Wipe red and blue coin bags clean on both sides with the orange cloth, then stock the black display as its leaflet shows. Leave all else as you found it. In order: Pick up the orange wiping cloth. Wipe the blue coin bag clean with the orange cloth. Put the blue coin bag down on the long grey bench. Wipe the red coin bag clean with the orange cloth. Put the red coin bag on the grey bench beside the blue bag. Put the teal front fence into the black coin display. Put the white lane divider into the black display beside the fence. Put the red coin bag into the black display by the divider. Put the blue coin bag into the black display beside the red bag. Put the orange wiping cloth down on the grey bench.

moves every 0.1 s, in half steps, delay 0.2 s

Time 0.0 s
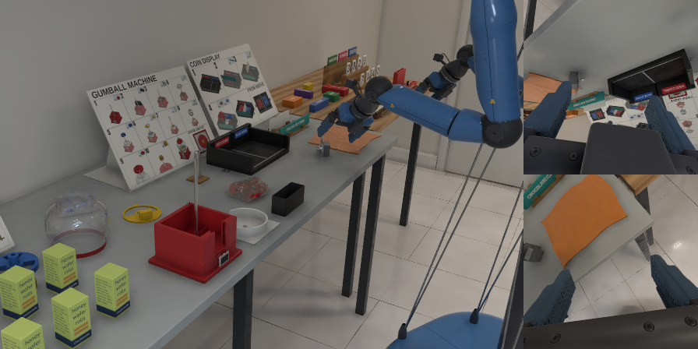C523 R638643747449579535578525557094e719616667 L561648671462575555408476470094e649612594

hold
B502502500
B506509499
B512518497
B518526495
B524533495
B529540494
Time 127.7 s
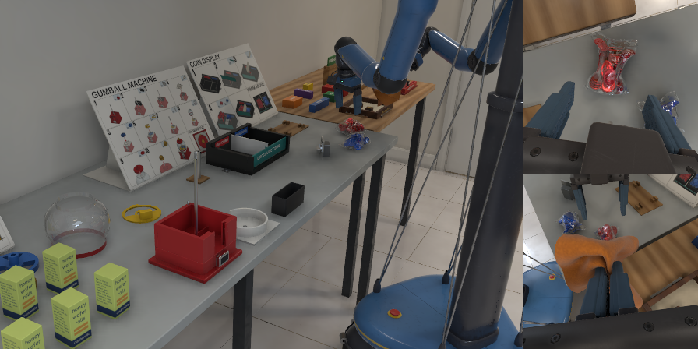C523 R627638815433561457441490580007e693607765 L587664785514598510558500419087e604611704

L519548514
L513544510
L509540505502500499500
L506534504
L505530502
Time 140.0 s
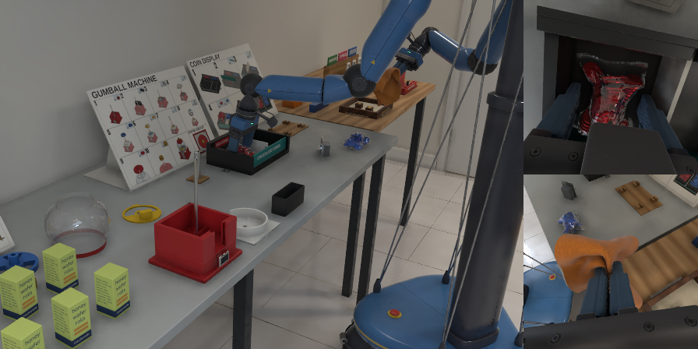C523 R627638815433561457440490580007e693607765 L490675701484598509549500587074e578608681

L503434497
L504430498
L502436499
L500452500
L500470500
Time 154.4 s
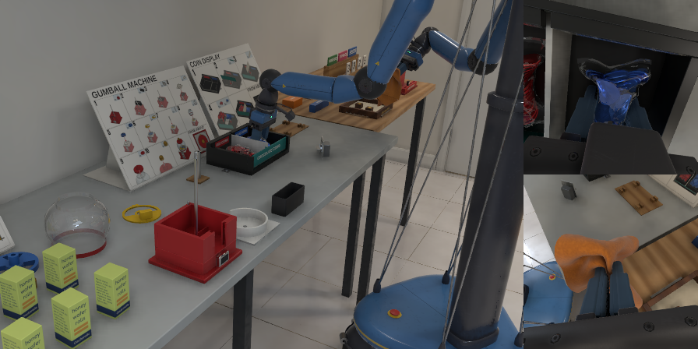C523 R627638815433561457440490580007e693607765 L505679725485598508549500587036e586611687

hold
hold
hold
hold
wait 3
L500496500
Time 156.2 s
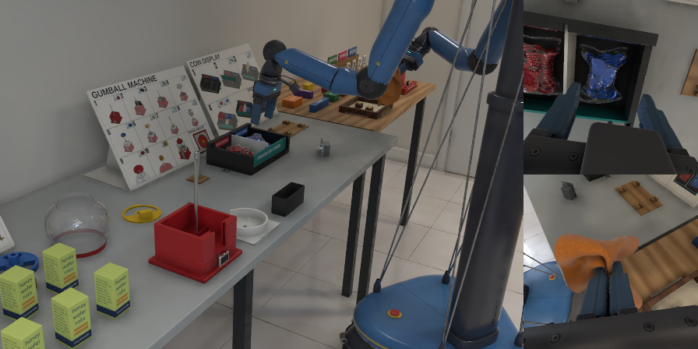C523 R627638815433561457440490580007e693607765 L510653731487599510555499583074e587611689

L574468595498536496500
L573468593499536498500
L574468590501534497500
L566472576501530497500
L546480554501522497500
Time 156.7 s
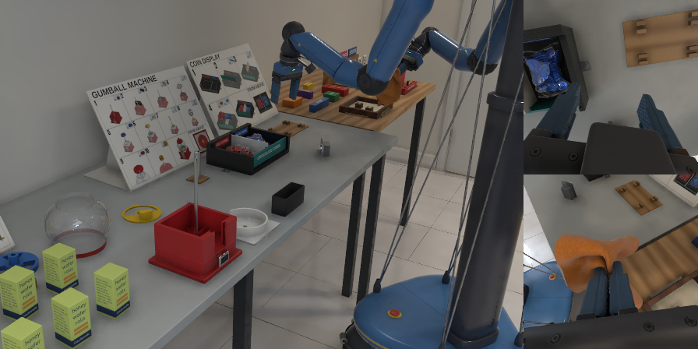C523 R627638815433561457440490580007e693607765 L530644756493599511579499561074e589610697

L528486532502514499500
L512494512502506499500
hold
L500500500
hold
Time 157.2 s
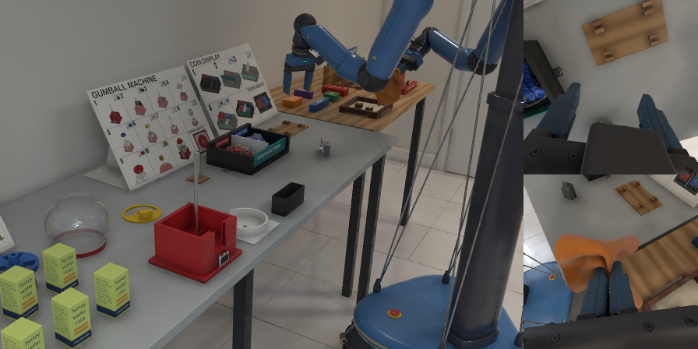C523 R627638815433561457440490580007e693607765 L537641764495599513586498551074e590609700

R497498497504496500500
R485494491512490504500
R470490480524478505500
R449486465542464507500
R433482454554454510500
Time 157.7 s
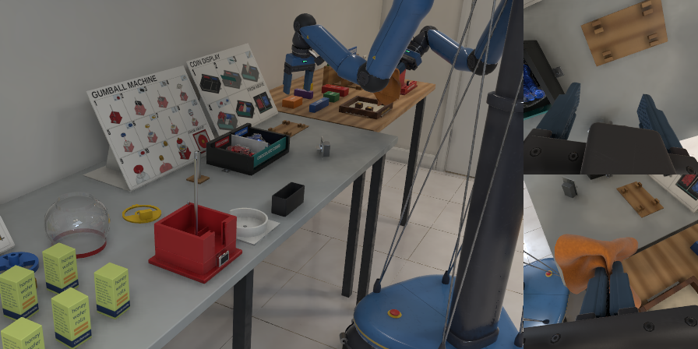C523 R624637813435563458434482573007e692608764 L537641764495599513586498551074e590609700

R427486444558448510500
R425490438560444510500
R426496436562442509500
R430502436561440505500
R434508434560440503500
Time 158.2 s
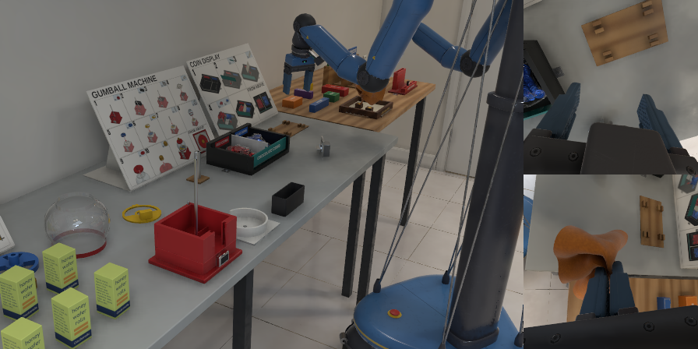C523 R603634797448580469414450513007e683608756 L537641764495599513586498551074e590609700

R438514435559440502500
R446526433559440497500
R454532437559440495500
R460538441557438492500
R469544446554442489500
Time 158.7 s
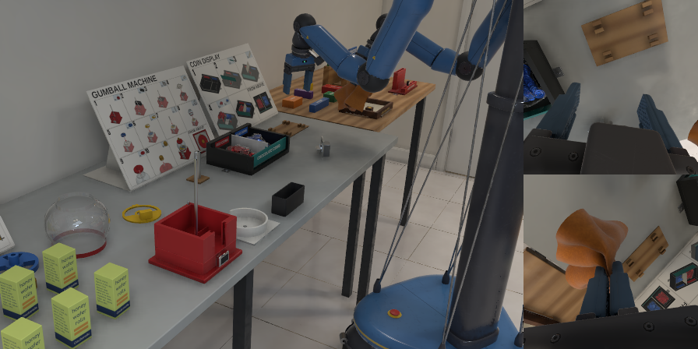C523 R587639779461592493428465439007e676609746 L537641764495599513586498551074e590609700

R477550455546452490500
R485558469534464493500
R493564483517478495500
R497568493508490499500
R499570498
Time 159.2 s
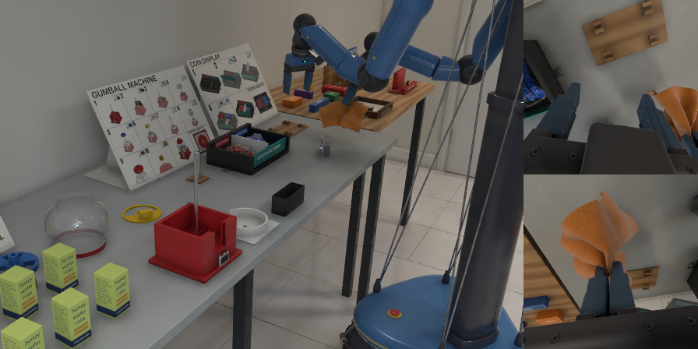C523 R581655769469594513458499409007e675610738 L537641764495599513586498551074e590609700

R502566499
R503560501
R502552499
R500544500
R500536500
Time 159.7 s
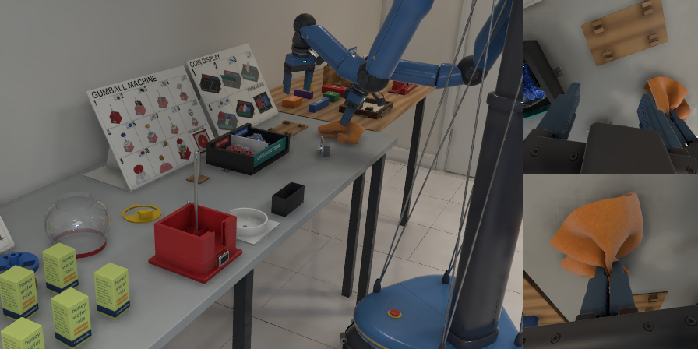C523 R581673769468594514459500409007e676610738 L537641764495599513586498551074e590609700

R500524500
R500514500
R502508499501500497500
hold
R500502500
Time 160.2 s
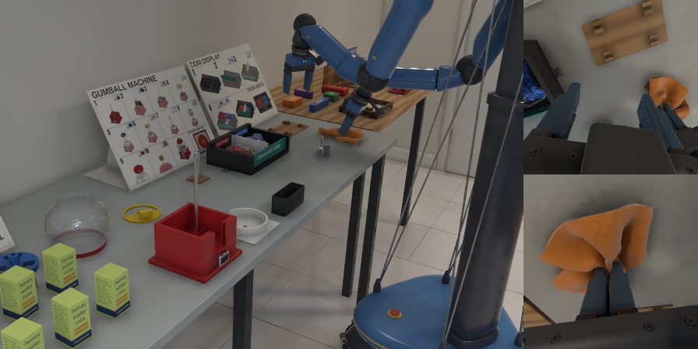C523 R581678769468594514459500409007e675610738 L537641764495599513586498551074e590609700

hold
R503502501500500500533
hold
hold
R500502500
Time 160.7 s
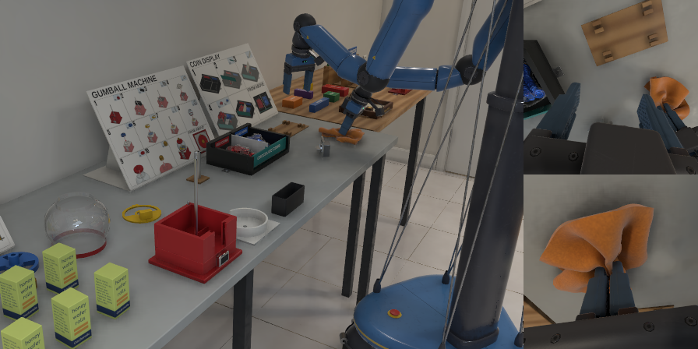C523 R581678769468594514458500409007e675610738 L537641764495599513586498551074e590609700

hold
hold
hold
hold
hold
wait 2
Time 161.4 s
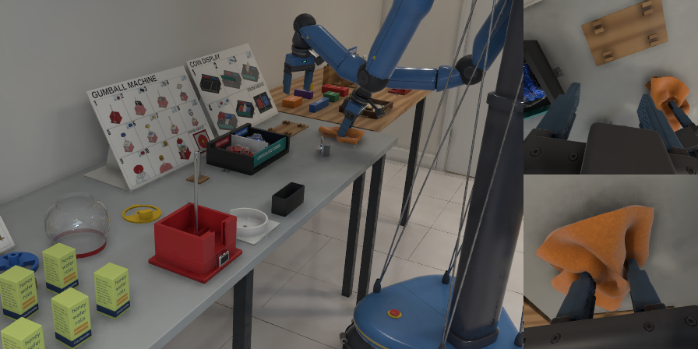C523 R581679769469594514459500409040e675610738 L537641764495599513586498551074e590609700

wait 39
R500498500
R502492499
R506480498
R509466496
R511456495
R513444495
R515432494
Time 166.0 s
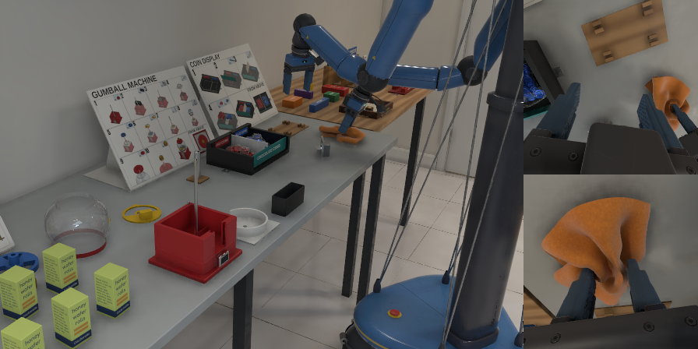C523 R582673768469594514459500409040e678611737 L537641764495599513586498551074e590609700

R517422493499500498500
R517416493
R517416493
R515426494
R509446496
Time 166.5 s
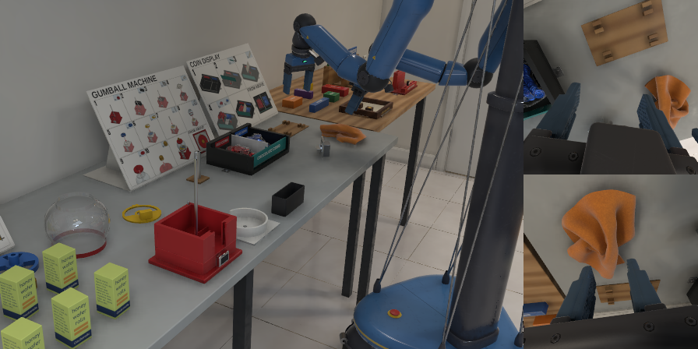C523 R587652766469594514459500409040e681612736 L537641764495599513586498551074e590609700

R506468498
R502486499
hold
hold
hold
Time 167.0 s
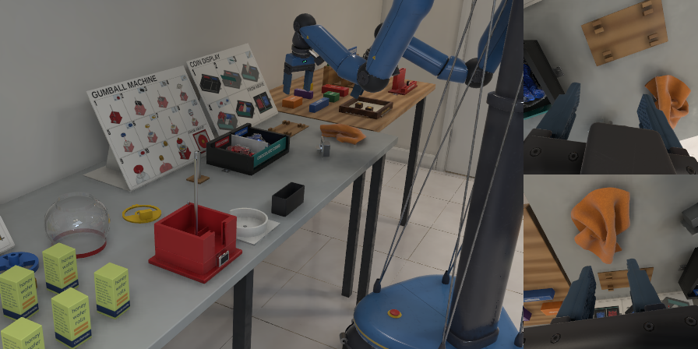C523 R589642765469594514459500409040e680612736 L537641764495599513586498551074e590609700

hold
hold
hold
hold
hold
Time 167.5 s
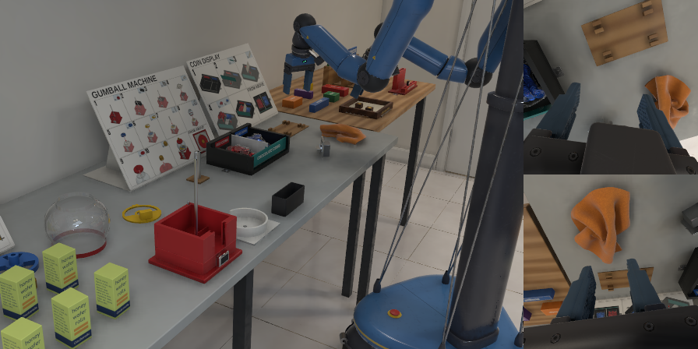C523 R589642766469594514459500409040e680612736 L537641764495599513586498551074e590609700

hold
hold
hold
hold
hold
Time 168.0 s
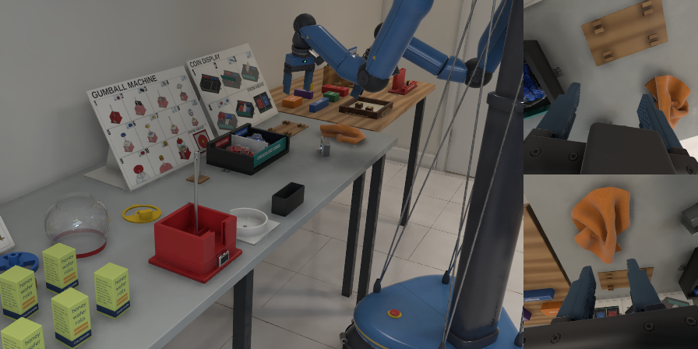C523 R589642766469594514459500409040e680612736 L537641764495599513586498551074e590609700

done
